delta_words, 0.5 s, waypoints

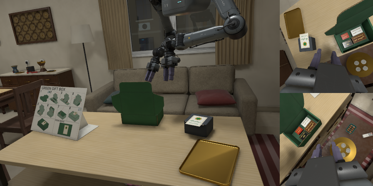R 27 332 1422, -44 86 -25, -49 0 87, 36. L 141 276 1160, -15 91 -38, -58 23 78, 35. Base. Camera 545, -3 29 96, 99 10 0

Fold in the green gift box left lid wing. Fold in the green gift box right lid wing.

R left 1 L left 1 tipaway 0 B562416671
